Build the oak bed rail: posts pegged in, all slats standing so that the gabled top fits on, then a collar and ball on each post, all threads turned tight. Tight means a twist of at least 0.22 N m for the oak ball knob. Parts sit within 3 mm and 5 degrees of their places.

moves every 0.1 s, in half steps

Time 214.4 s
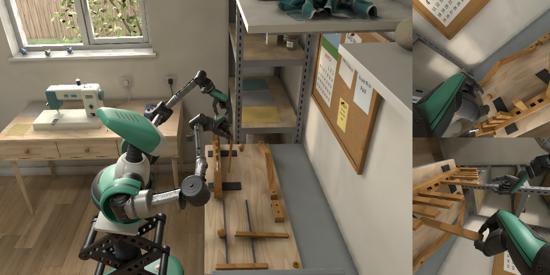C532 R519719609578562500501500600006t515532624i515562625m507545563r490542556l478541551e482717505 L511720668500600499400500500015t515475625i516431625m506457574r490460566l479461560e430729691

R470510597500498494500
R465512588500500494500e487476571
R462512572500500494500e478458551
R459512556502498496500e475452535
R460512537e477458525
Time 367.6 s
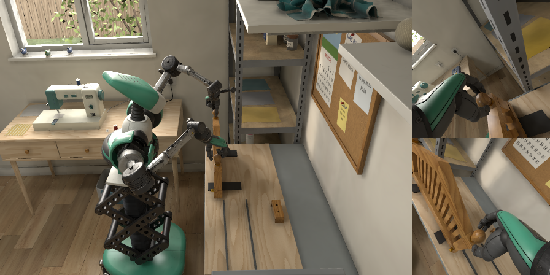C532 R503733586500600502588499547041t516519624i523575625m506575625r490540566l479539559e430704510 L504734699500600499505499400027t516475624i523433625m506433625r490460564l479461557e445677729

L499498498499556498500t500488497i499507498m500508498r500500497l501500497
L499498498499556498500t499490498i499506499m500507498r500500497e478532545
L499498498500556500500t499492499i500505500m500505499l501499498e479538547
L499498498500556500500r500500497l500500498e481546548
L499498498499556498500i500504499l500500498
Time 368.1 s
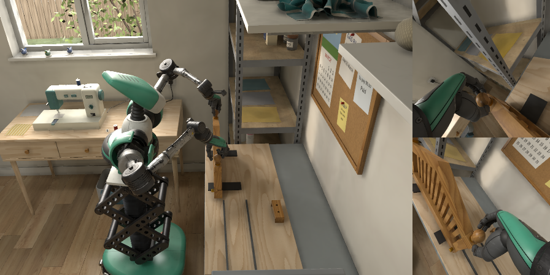C532 R503733586500600502588499547041t516519624i523575625m506575625r490540566l479539559e430704509 L504734699500600499454499411027t516476624i524434626m506433625r490460560l479461554e439686741

L497498500499556498500r500499497l500500498e471546543
L497498500500556500500e474552541
L500498500500556500500
L500498500499556498500t499492498r500499499l500499499
L497498500499556498500
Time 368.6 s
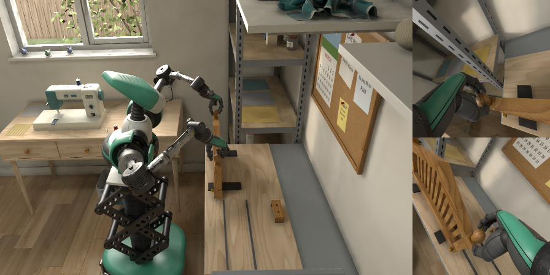C532 R503734586500600502588499547041t516519624i523575625m506575625r490540566l479539559e430704509 L504735699500600498416499446027t516476624i524434625m506433625r490459557l479460552e432698752

L497498500500556500500
L500498500502556499500r499499499l500499499e473550523
L500498500499556498500
L498498501499554498500
L498498501500552500500
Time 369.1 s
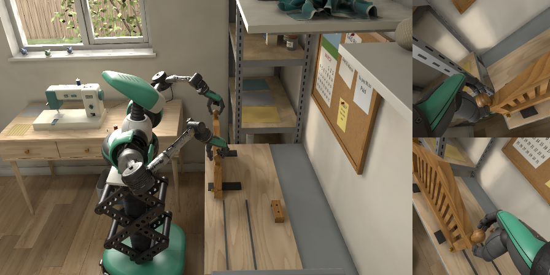C532 R503734586500600502588499547041t516519624i523575625m506575625r490540566l479539559e430704509 L504735699500600499400500494027t516476624i524434625m506433625r490458556l478459551e424710757

L500498500500552500500t498491498r500499499
L499498498500552500500t498490498i499505499m500506498
L499498498499550498500
L500498500499548498500t499490498
L500498500500548500500
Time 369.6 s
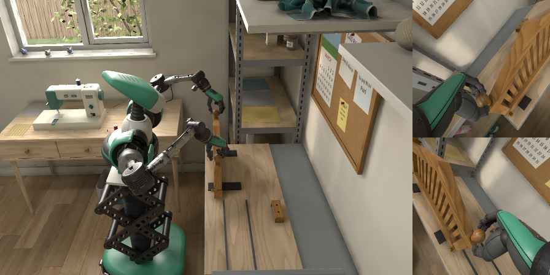C532 R503734586500600501588499547041t516519624i523575625m506575625r490540566l479539559e430704509 L504735699500600498408501539027t515476624i524434625m506433625r490457556l478459551e420715759

L500498500500550500500
L500498500500550500500
L500498500499548498500
L499498498500548497500
L499498498502550499500
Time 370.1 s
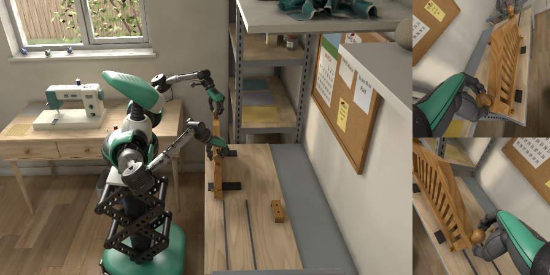C532 R503734586500600501588499547041t516519624i523575625m506575625r490540566l479539559e430704509 L504735699500600499435501576027t515476624i524434625m506433625r490457556l478459551e422715759

L499498498500552500500e519480492
L500498500500552500500
L500498500500552500500
L500498500500550500500
L498498501500548500500t500488497
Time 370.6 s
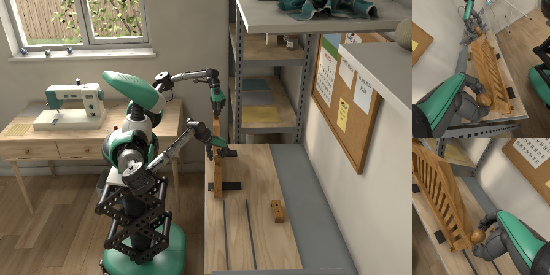C532 R503734586500600501588499547041t516519624i523575625m506575625r490540566l479539559e430704509 L504734699500600499476501597027t515476624i524434625m506433625r490457556l478459551e428710756

L498500501500538500500i499505498
L498500501500526500500
L498498501500514500500t500490498i499504499
Lt500492498m501505498
hold
hold
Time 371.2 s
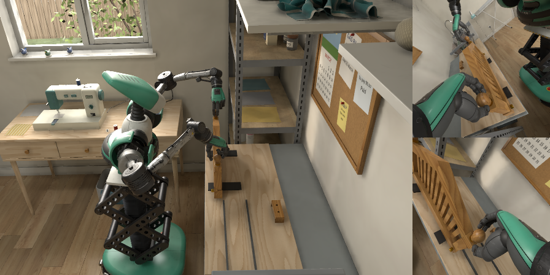C532 R503734586500600501588499547041t516519624i523575625m506575625r490540566l479539559e430704509 L504735699500600499493501600027t515475624i524434625m506433625r490457556l478459551e432709755

Lm500505499
hold
L499498498
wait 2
L500494500500486500500t500493499i500503499m500504499
L500492500500470500500t500498500i500501500m500501500
L499492498502450499500t500501500i500499500m500499500
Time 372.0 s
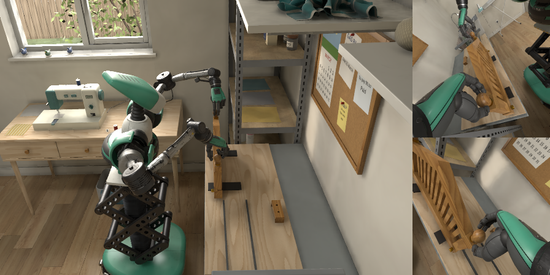C532 R503734586500600501588499547041t516519624i523575625m506575625r490540566l479539559e430704509 L504734699500600499478501598029t514477624i524433626m506432626r490457556l478459551e430710755

L499494498502432499500i500498500
L500494497500418500500t501501500i500498500m500498500
L502496499498410501500t501501500i500498500m500498500
L502498499498408501500t501505500i499494500m500494499r500501501l500501501
L500500500500410500500t501505500r500501502l501503503
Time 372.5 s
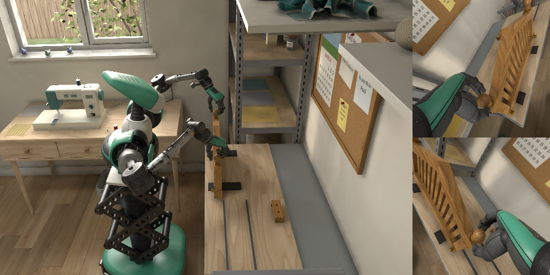C532 R503734586500600502588499547041t516519624i523575625m506575626r490540566l479539559e430704509 L504734699500600499416500554038t515481624i524428626m507427626r490458556l478459551e421715759

L501498502500412500500t500503500r500502506l501502505e495488497
L501498502500410500500t500499500m500499500r500501504
L501498502500406500500r500501506
L500502500501404502500r500501505l500499503
L500500500500402503500l500500504
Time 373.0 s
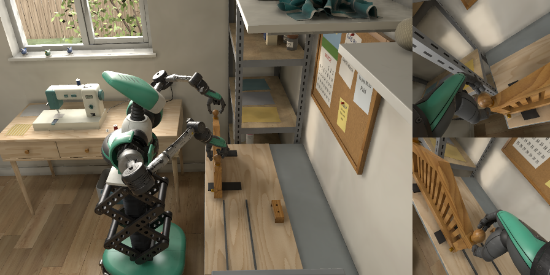C532 R503734586500600501588499547041t516519624i523575625m506575626r490540566l479539559e430704509 L504733699500600499404500472041t515481624i523426626m507425625r490460565l478461557e425708757

L499500498500400503500l500500503e560432462
L500500500501400502500r500500501
L498498501501400502500
L499500498500400503500e564444440
L500502497500400503500e555436432
